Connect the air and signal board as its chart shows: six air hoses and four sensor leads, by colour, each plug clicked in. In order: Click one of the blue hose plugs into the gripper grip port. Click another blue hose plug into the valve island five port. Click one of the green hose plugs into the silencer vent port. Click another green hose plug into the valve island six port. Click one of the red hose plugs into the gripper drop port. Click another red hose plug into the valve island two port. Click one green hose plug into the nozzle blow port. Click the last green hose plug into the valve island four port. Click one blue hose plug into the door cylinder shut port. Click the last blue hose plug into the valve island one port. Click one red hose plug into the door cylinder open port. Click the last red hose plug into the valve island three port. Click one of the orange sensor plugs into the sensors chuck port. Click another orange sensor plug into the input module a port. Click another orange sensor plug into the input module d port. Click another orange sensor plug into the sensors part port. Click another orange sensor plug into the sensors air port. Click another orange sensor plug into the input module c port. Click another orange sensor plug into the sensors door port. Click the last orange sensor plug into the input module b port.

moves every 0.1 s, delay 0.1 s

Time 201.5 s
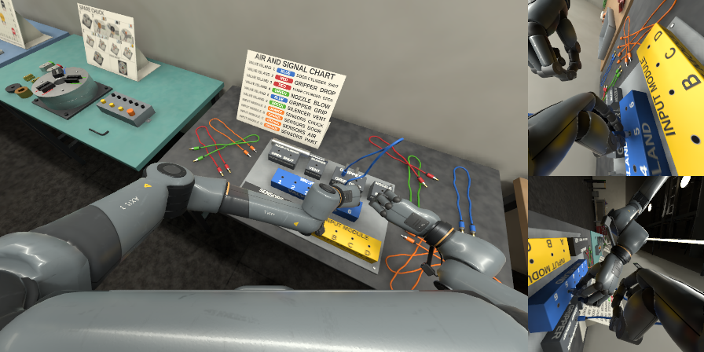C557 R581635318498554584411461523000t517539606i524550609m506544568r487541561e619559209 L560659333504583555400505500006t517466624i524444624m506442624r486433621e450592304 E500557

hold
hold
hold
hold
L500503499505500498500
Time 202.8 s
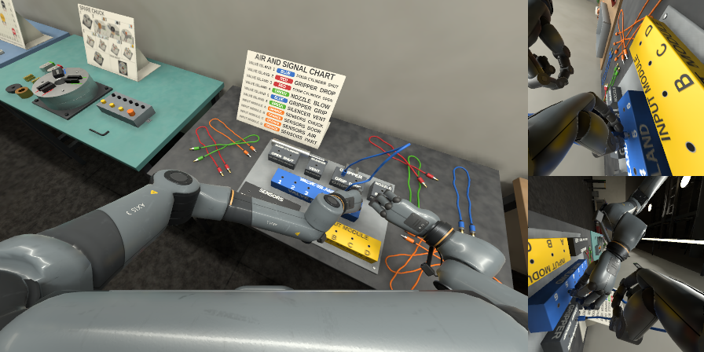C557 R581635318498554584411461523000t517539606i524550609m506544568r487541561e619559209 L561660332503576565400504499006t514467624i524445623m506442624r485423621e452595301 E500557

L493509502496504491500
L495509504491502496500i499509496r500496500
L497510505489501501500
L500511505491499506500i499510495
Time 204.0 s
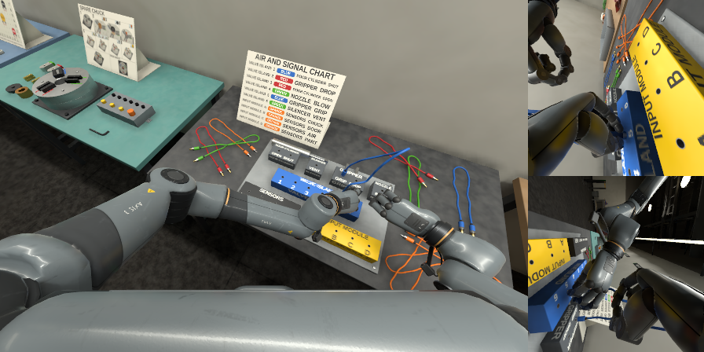C557 R581635318498554584411461523000t517539606i524550609m506544568r487541561e620559209 L561662333508577563400509502005t513466624i524447623m506441624r484419621e451594302 E500557

L498499501e498497503
L499498501e499498502
Le499498501
hold
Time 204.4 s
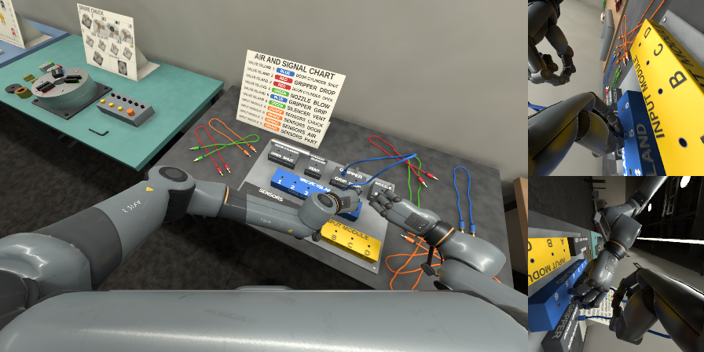C557 R581635318498554584411461523000t517539606i524550609m506544568r487541561e619559208 L560661332507578562400508501006t514466624i524446623m506441625r484419621e450593302 E500557

hold
hold
hold
hold
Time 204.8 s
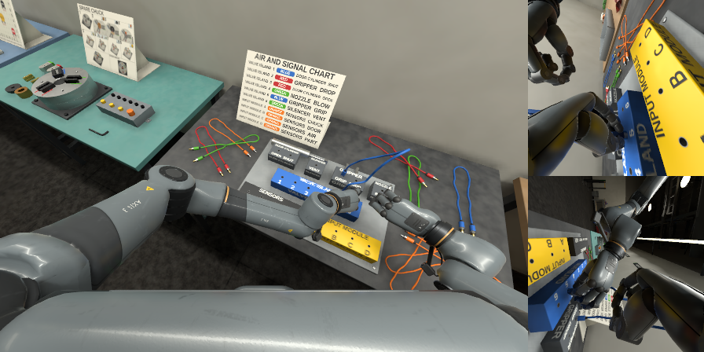C557 R581635318498554584411461523000t517539606i524550609m506544568r487541561e619559209 L560661332507578562400508501006t515466624i524446623m506441625r484419621e450593303 E500557

hold
hold
hold
Rt500500501i500500499m500500501r500500501 Lt503489497i500505498m500507497
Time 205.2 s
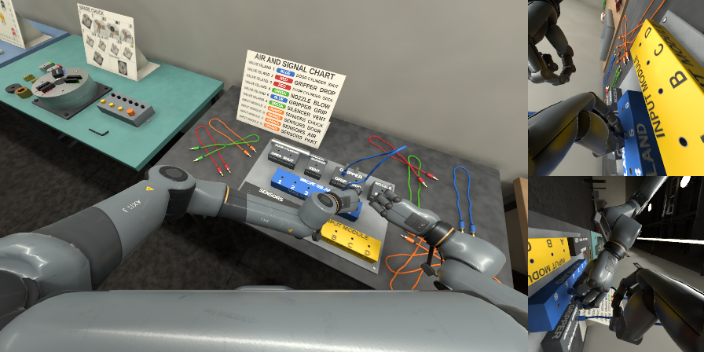C557 R581635318498554584411461523000t517539606i524550609m506544568r487541561e619559209 L560661332507578562400508501006t515466624i524446623m506441625r484419621e450593302 E500557

Rt500496501i501505500m500500503r500499503 Lt499500500i500501500m500501500
Rt500491502i501511500m500500505r500499505 Lt500501500i500499500m500499500r500499500
Rt500491502i501511500m500500505r500499505 Lt500501500i500498500m500498500r500498500
Rt500494500 Lt501502500i500498500m500498499r500497500
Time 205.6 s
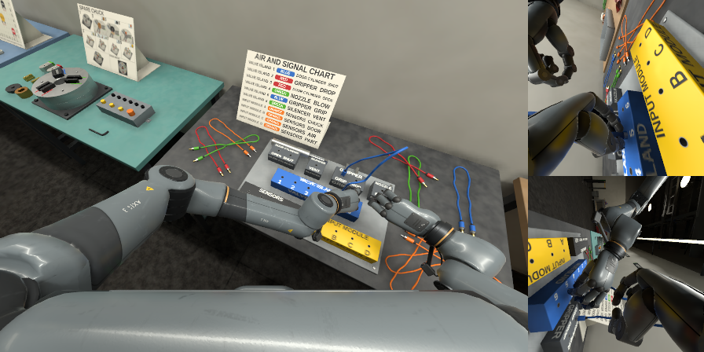C557 R581635318498554584411461523000t517534608i525558609m506544572r487540564e619559209 L560661332507578562400508501009t514468624i524445623m506440625r484419621e450593303 E500557

Rt500497500m500500502 Lt501502500i500497500m500498499r500496500
Lt501507499i501490501m500493499r499493500
Lt501505499i501487501m500494500r500495500
Lt501504499m500496500r500499500
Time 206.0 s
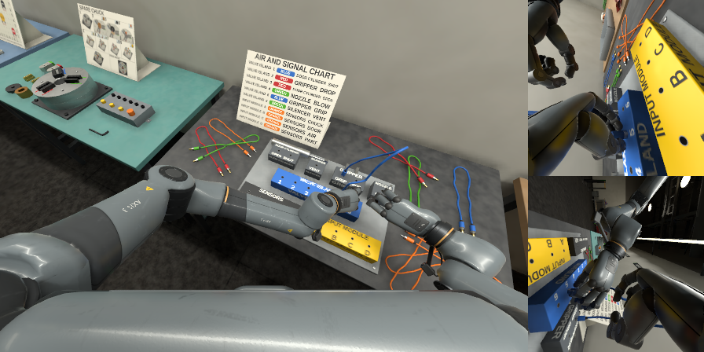C557 R581635318498554584411461523007t517530608i525563609m506544575r487540567e619559209 L560661333507578562400508501019t515472624i525438624m506435624r484413621e450593302 E500557

Lt501501500i500497501r500502500
Lt501500500r500504500
R500499500 L501499499r500504500
R500497498 Lr500505500
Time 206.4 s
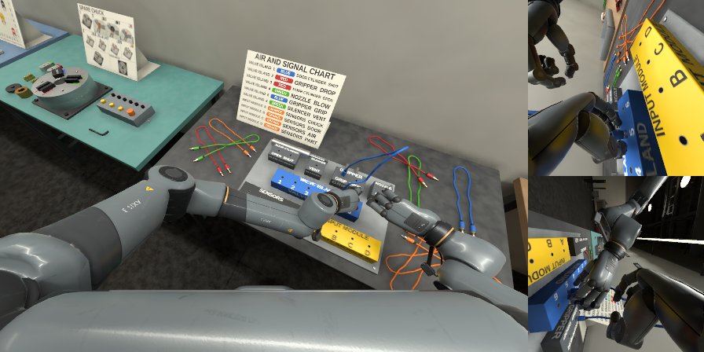C557 R581635318498554584411461523007t517530608i525563609m506544575r487540567e619559209 L560661333507578562400508501025t516474624i525432625m506433624r484415621e450593302 E500557

R500494494 Lr500505500
R500491490 Lr500505500
R500486486 Lr500505500
R500484484e490490477 L499498497r500504500
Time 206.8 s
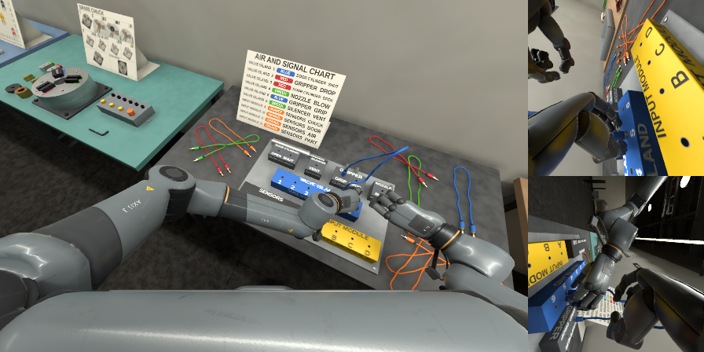C557 R581632315498554584411461523007t517530608i525563609m506544575r487540567e619556206 L561661332507578562400508501025t516474623i525433625m506433624r484420621e450593302 E500557

R502483484499500500500e478510462 L498495494r500504500
R508487491496500500500e479517468 L498491490r500504500
R514493502491500500500e495503492 L498487485r500505500
R521498517487499500500e513492519 L498483481r500505500
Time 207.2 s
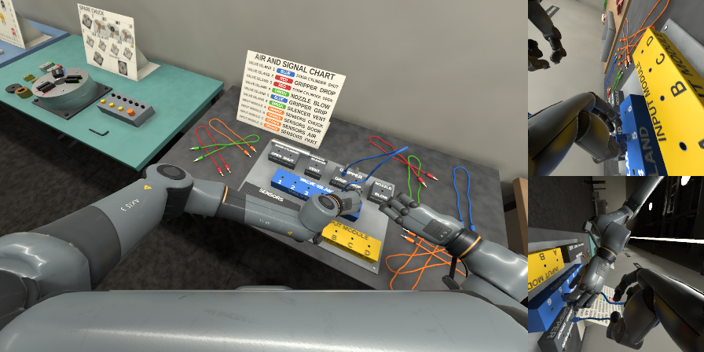C557 R584626310498558581411463525007t517530608i525563609m506544575r487540567e612557195 L560658329507578562400508501024t516474624i525433625m506433624r485425621e449592304 E500557

R528502531483498500500e524488541 L498480477r500505500
R533504539480499499500e527482554 L497478476r500505500
R534505540479499499500e523476565 L495477478500499500500
R528504533482500499500 L494481486499499500500
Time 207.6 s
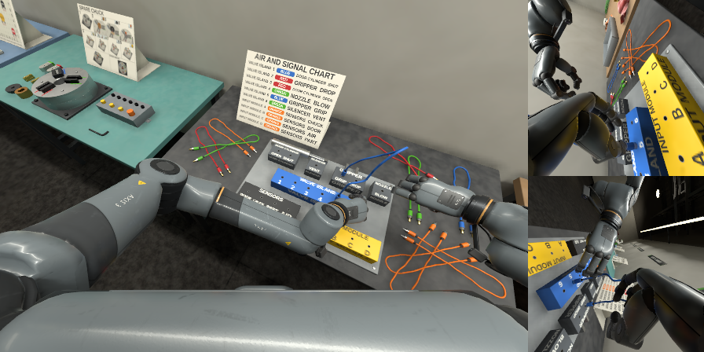C557 R596628322497578563410471531007t517530608i525563609m506544575r487540567e620551209 L558649319507578562400508501024t516474623i525433625m506433624r486432621e446590305 E500557

R519502521488500499500 L496488498499499500500
R513503512492500499500 L498494505499498500500
R511503509494500500500 L499496507
R511503509494500500500 L499496507499499500500
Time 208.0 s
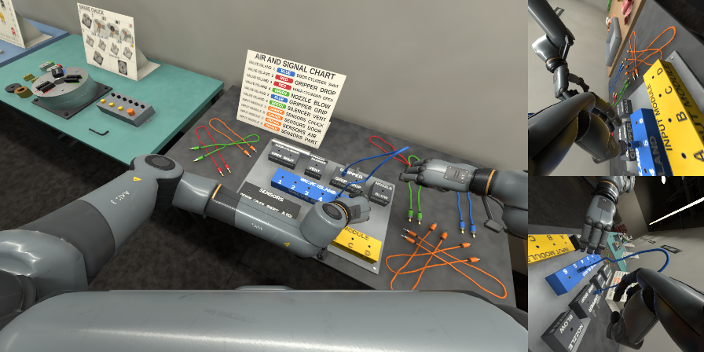C557 R605629331497588548409478535007t517530608i525563609m506544575r487540567e625542229 L557644318506579561400508499024t516474623i525433625m506433624r486433621e445589306 E500557

R512503510494500499500e499490524 L499497508499499500500
R512503511494500499500e500498518 L499497508499498500500
R515503511493500499500e502511512 L499497515498498500500
R519505510491500499500e503523510 L501497523498497500500
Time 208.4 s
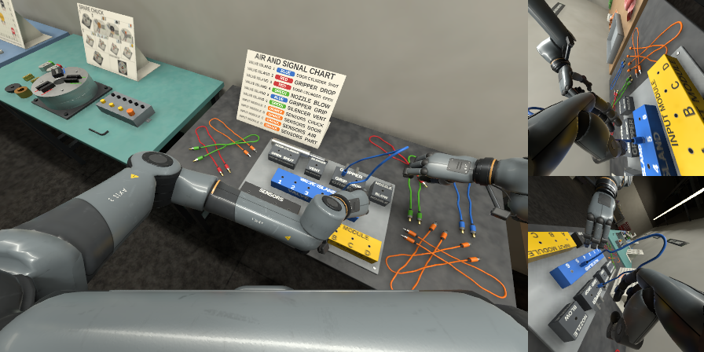C557 R610631335497592540409481537007t517530608i525563609m506544575r487540567e625538239 L557642321505580560400508497024t516474623i525433625m506433624r486433621e445587307 E500557

R521508510489499499500e503531512 L502497527498497500500
R522510509487499499500e502532516 L500496528497497500500
R524514503483500499500e499530521 L492494531496496500500
R524518497481500499500 L482493530496495500500r500499500
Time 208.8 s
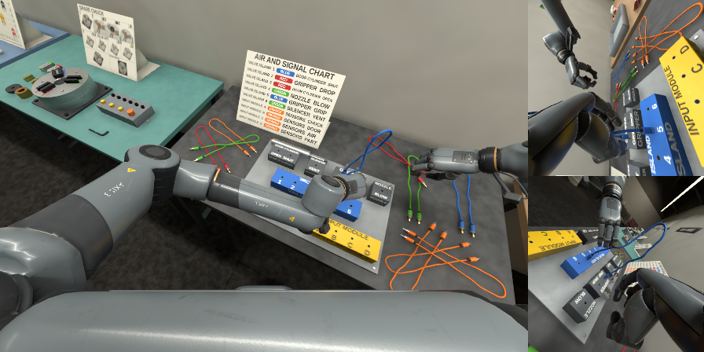C557 R620635338498597523408489539007t517530608i525563609m506544575r487540567e625550245 L556641333502583556401508492024t517474623i525433625m506433624r486433621e445584309 E500557

R518516497484499498500 L469489521496494500500e475486506
R510513498488499498500 L457488511496494500500
R504507499493500499500 L451488505496494500500
L449488502495494500500
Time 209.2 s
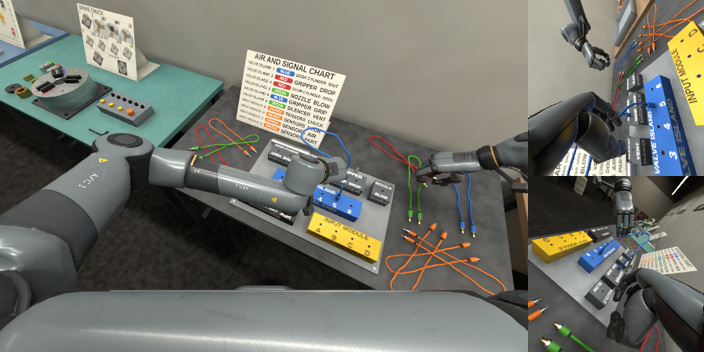C557 R627642335499600501408499539007t517530608i525563609m506544575r487540567e624560254 L542636341497586551402507483024t517474623i525433625m506433624r486432621e434579311 E500557

L449487501495494500500e455484493
L448488501495494500500e455481490
L449488502495494500500e456480486
R500500500 L449489502495494500500e457478483
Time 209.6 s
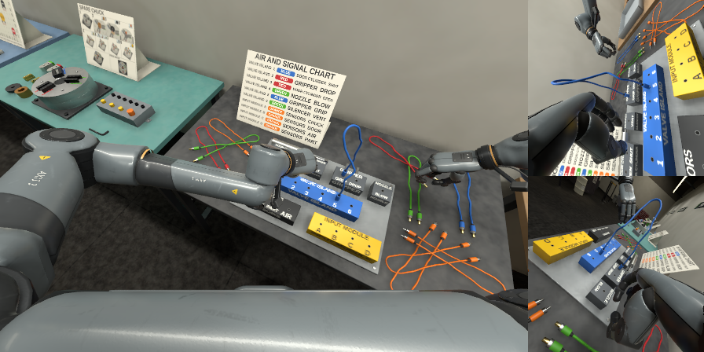C557 R627642336499600500408499539007t517530608i525563609m506544575r487540567e624561256 L519631342494589544404506474024t517474623i525433625m506433624r486432621e414573308 E500557

L449488502496495499500
L449488501495495499500
L448489501495494500500
L448489500495494500500
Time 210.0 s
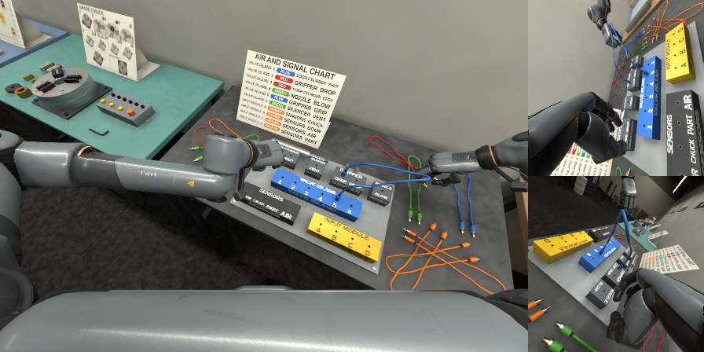C557 R627642336499600500408499539007t517530608i525563609m506544575r487540567e624561255 L497626343492592538406506466024t517474623i525433625m506433624r486432621e395563299 E500557

L448489499495494499500
L449489497495494499500
L449489496495494499500
L449488496496494499500
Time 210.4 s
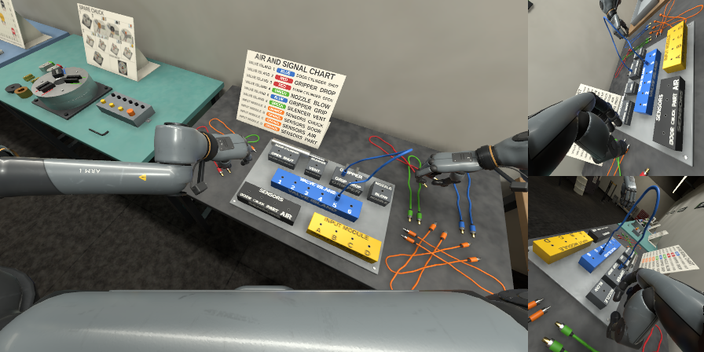C557 R627642336499600500408499539007t517530608i525563609m506544575r487540567e624561255 L474621342491595530410505457024t517474623i525433625m506433624r486432621e381551284 E500557

L449488496496494499500
L449489496495495499500
L448489496495495499500
L448489496495494499500
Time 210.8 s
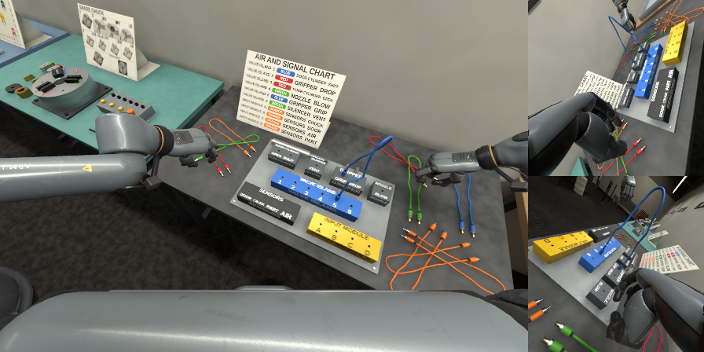C557 R627642336499600500408499539007t517530608i525563609m506544575r487540567e624561255 L452615340491597524414504449024t517474623i525433625m506433624r486432621e374537265 E500557

L448490495495494499500
L448489496496494499500
L448489496496494499500
L448489495495494498500
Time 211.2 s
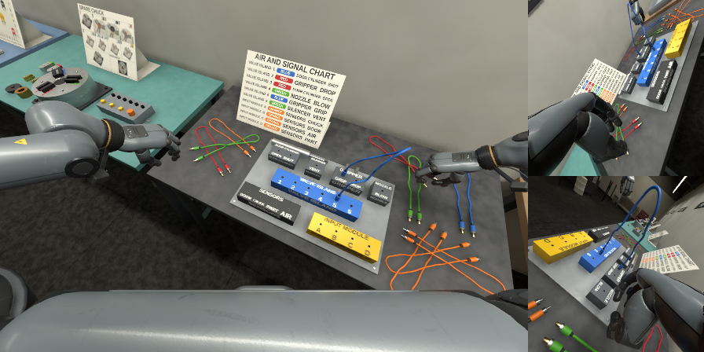C557 R627642336499600500408499539007t517530608i525563609m506544575r487540567e624561255 L429611338491598517419503441024t517474623i525433625m506433624r486432621e373527248 E500557

L450490491495494498500
L453491485495494498500e504497472
L457493476495494498500
L460494469495495498500
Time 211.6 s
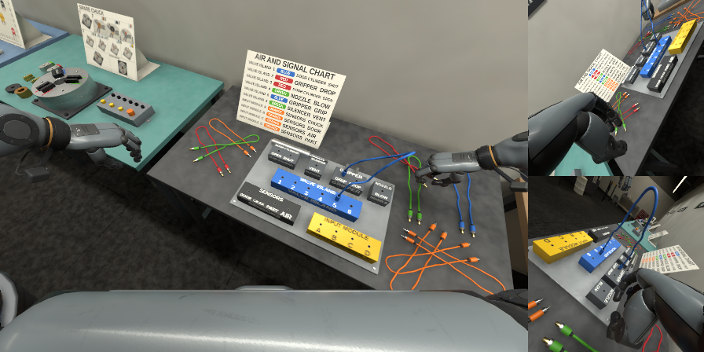C557 R627642336499600500408499539007t517530608i525563609m506544575r487540567e624561255 L408606332494599511425503434024t517474623i525433625m506433624r486432621e375524235 E500557

L462496464495495498500
L463496463495494498500
L463497463495494498500
L464497466496495498500
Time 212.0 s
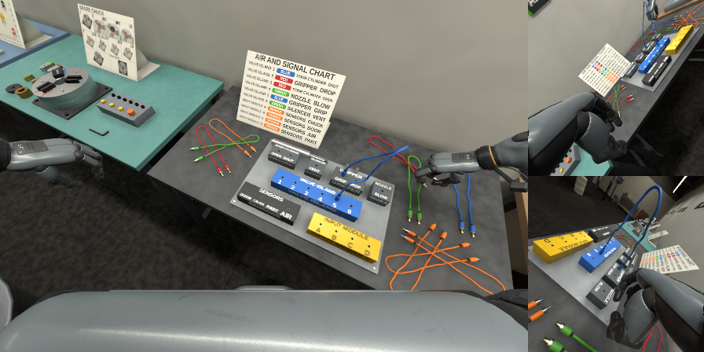C557 R627642336499600500408499539007t517530608i525563609m506544575r487540567e624561256 L392604317497600505431501428024t517474623i525433625m506433624r486432621e380523220 E500557

L471497474496496498500
L479498484496496498500
L489499494
L496500499
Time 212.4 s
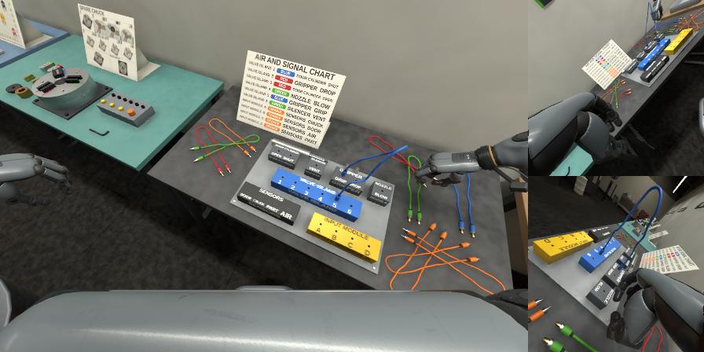C557 R627642336500600500408499539007t517530608i525563609m506544575r487540567e624561256 L381603307501600500435501424024t517474623i525433625m506433624r486432621e384524212 E500557

hold
hold
B501500499
B509500496
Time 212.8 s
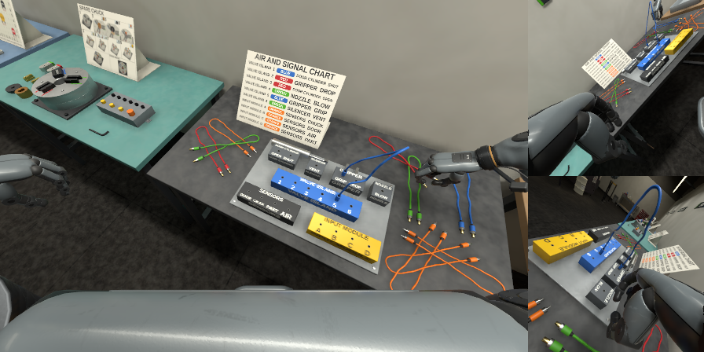C557 R627642336500600500408500539007t517530608i525563609m506544575r487540567e624561255 L381603307500600500435500424024t517474623i525433625m506433624r486432621e384523212 E500557

B523500491
B538500486
B549499482
B556499479
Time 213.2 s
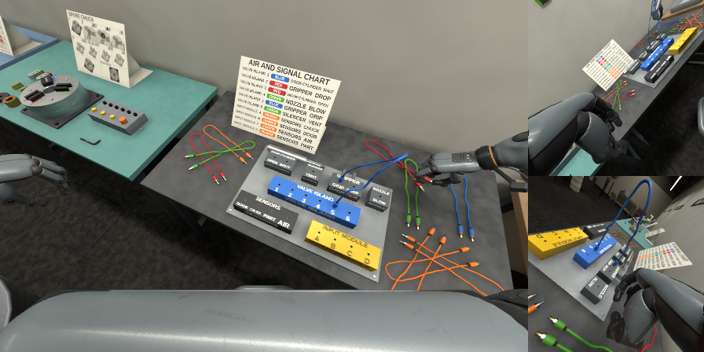C557 R627642336500600501408499539007t517530608i525563609m506544575r487540567e624561255 L381603307500600500435500424024t517474623i525433625m506433624r486432621e384524210 E500557

R501502502 L501501504 B557499478
B554499481
R500498497 B546499482
B535500487
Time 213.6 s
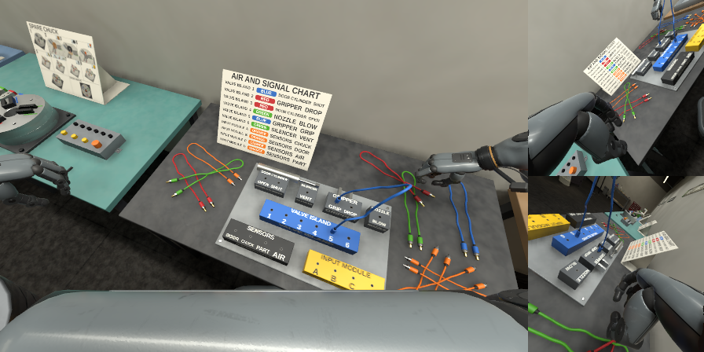C557 R627643335499600500408500539007t517530608i525563609m506544575r487540567e624561253 L381603307500600499435500424024t517474623i525433625m506433624r486432621e384523207 E500557

L500499496 B521500493
hold
hold
hold
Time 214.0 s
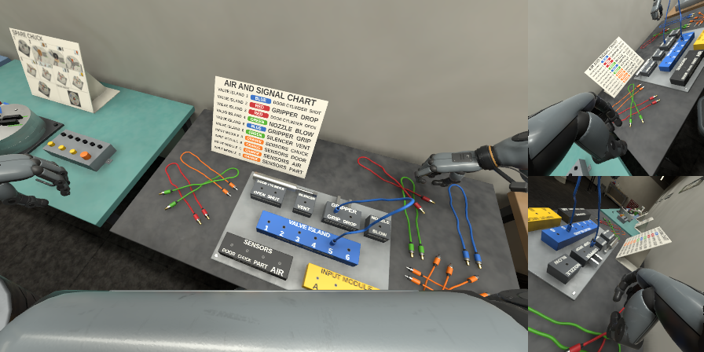C557 R627643335499600500408500539007t517530608i525563609m506544575r487540567e624561254 L381603306500600499435499424024t517474623i525433625m506433624r486432621e384523211 E500557

hold
hold
hold
hold
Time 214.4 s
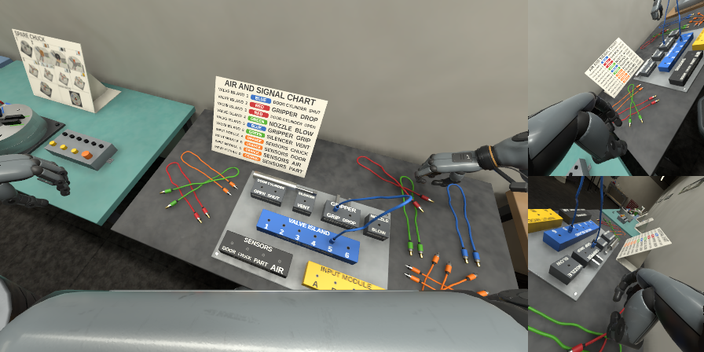C557 R627642336500600500408500539007t517530608i525563609m506544575r487540567e624561255 L381603307500600500435500424024t517474623i525433625m506433624r486432621e384523211 E500557

hold
hold
hold
R503520500500503500500
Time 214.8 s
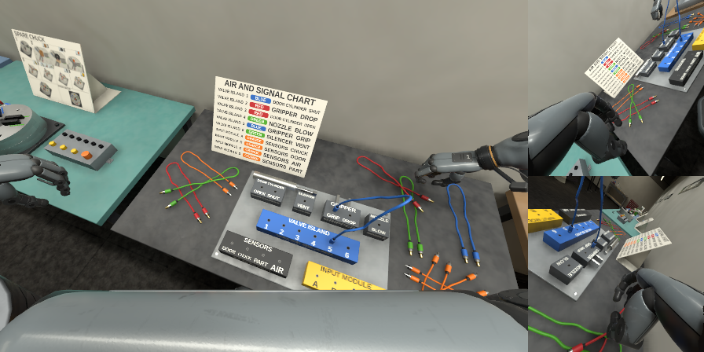C557 R627642336500600500408499539007t517530608i525563609m506544575r487540567e624561256 L381603307500600500435500424024t517474623i525433625m506433624r486432621e384523212 E500557

R507539500500505500500
R508546499500506500500
R507541499500507499500
R504532498500506499500
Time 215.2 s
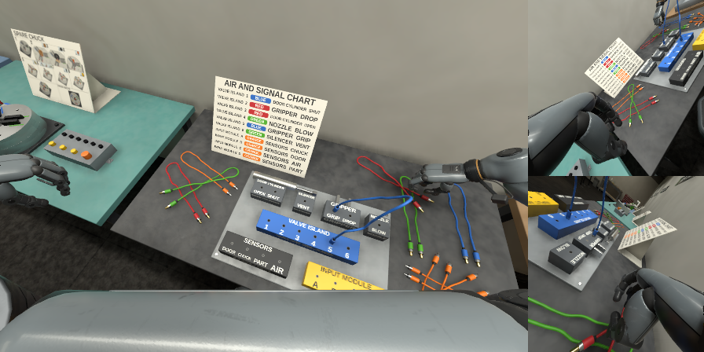C557 R630658335499600500411499546007t517530608i525563609m506544575r487540567e622569258 L381603307500600500435500424024t517474623i525433625m506433624r486432621e384523211 E500557

R502521499500504499500
R500511500
hold
hold
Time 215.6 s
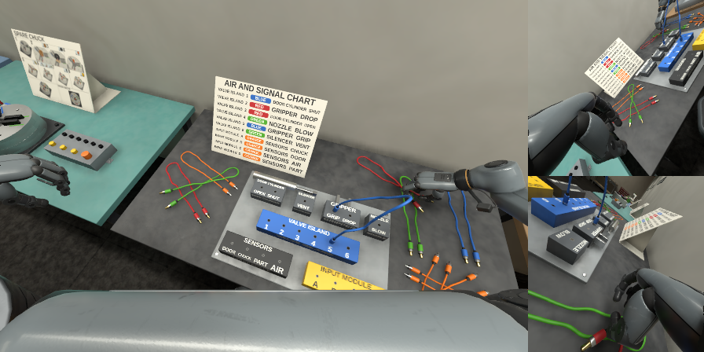C557 R631666335500600500414500551007t517530608i525563609m506544575r487540567e619576259 L381603307500600500435500424024t517474623i525433625m506433624r486432621e384523212 E500557

hold
R499511500
R497521500
R495524500
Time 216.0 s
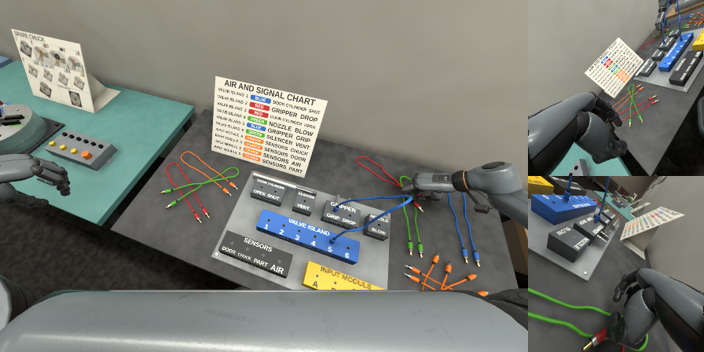C557 R630669335500600500414500550007t517530608i525563609m506544575r487540567e618577260 L381603307500600500435500424024t517474623i525433625m506433624r486432621e384523212 E500557

R496522501501500500500
R498519501
R499515500
R500511499
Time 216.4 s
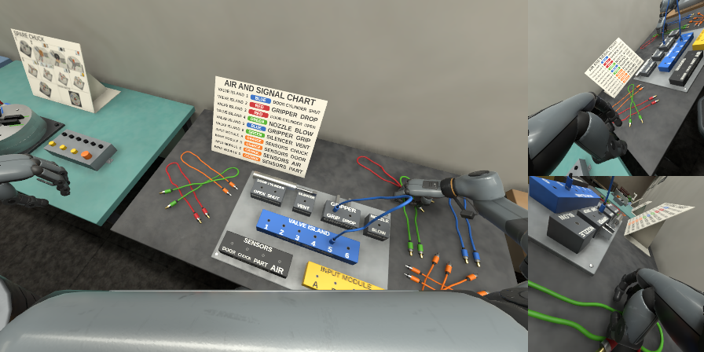C557 R629678335500600501414500551007t517530608i525563609m506544575r487540567e614585264 L381603307500600500435500424024t517474623i525433625m506433624r486432621e384523212 E500557

R500508499
hold
hold
hold
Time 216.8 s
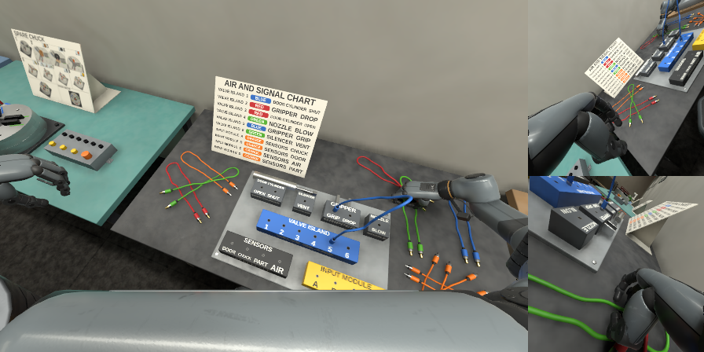C557 R629681335500600501414500551007t517530607i525563609m506544575r487540567e612587265 L381603307500600500435500424024t517474623i525433625m506433624r486432621e384523212 E500557

hold
hold
hold
Rt500505500i500496500
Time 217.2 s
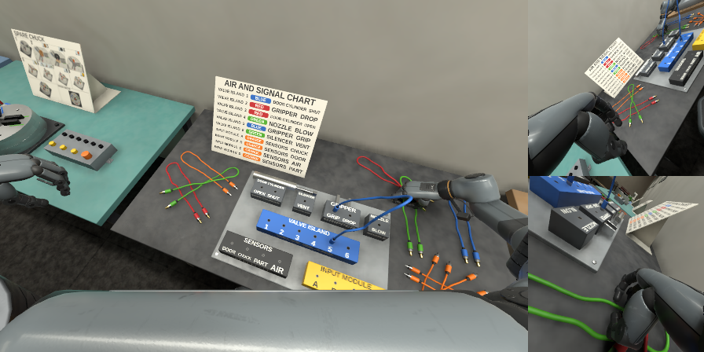C557 R629681335500600501414500551007t517530607i525563609m506544575r487540567e612587265 L381603307500600500435500424024t517474623i525433625m506433624r486432621e384523212 E500557

Rt500506500i500495500
R500502500
Ri500495500
Ri500496500
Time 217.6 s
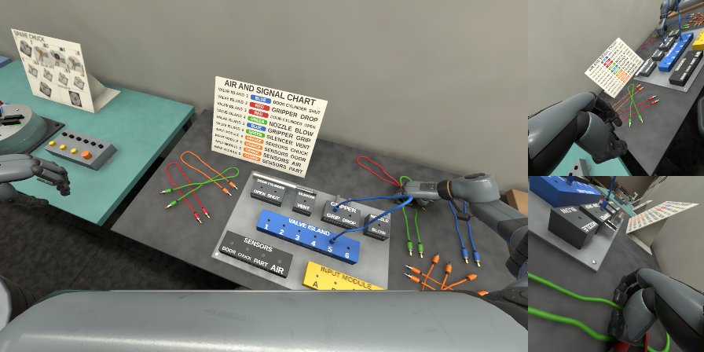C557 R629681335500600501414500551000t517535607i525558608m506544575r487540567e612587266 L381603307500600500435500424024t517474623i525433625m506433624r486432621e384523212 E500557

Rt500501500i500496500
Rt500502500i500496500
Rt500503500i500495500
Rt500504500
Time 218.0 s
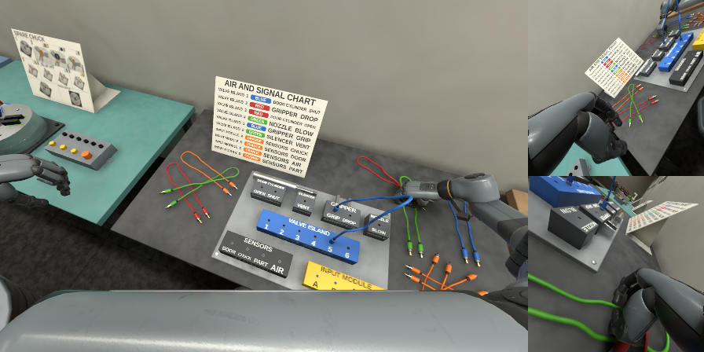C557 R629681335500600501414500551000t517536607i525554609m506544575r487540567e612587266 L381603307500600500435500424024t517474623i525433625m506433624r486432621e384523212 E500557

Rt500499500i500499500
R501502500t500503499i500497498m500500499r500500499
Rt501506498i500495497m500500497r500500497
Rt501507497i500494496
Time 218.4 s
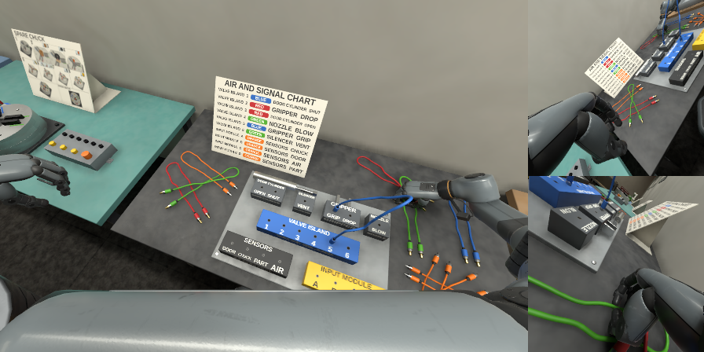C557 R629681335500600501414500551000t517535607i525553609m506544575r487540566e612587266 L381603307500600500435500424024t517474623i525433625m506433624r486432621e384523212 E500557

Rm500500497r500500497
Rm500500497r500500497
Rm500500497r500500497
Rm500500497r500500497
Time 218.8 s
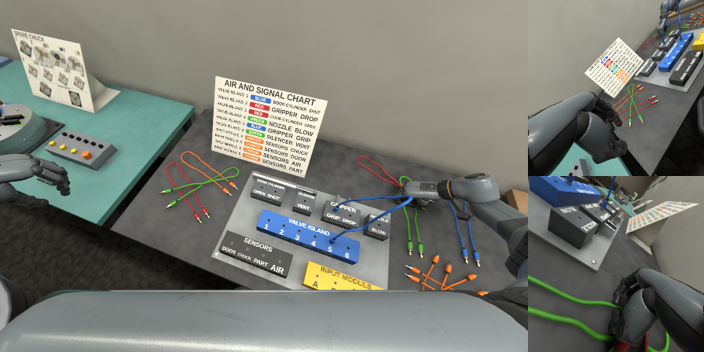C557 R629681335500600501414500551000t518536607i525553608m506544570r487540562e612587266 L381603307500600500435500424024t517474623i525433625m506433624r486432621e384523212 E500557

Rm500500497r500500497
Rm500500497
Rm500500497r500501497
Rm500500497
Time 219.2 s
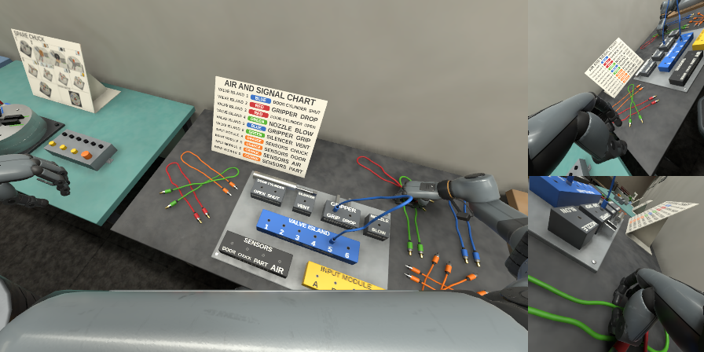C557 R629681335500600501414500551000t518536607i525553608m506544567r487540559e612587266 L381603307500600500435500424024t517474623i525433625m506433624r486432621e384523212 E500557

hold
Rm500501498r500501499
R500500499r500502499
R500497499
R500492498
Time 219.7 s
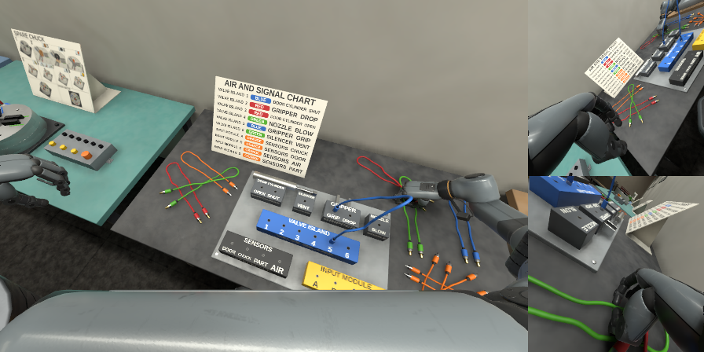C557 R629681335500600501414500550000t518536607i525553608m506545564r487542557e612587265 L381603307500600500435500424024t517474623i525433625m506433624r486432621e384523212 E500557

R499486495502500499500
R498481491503500499500
R497475488504500499500
R496469485504500498500
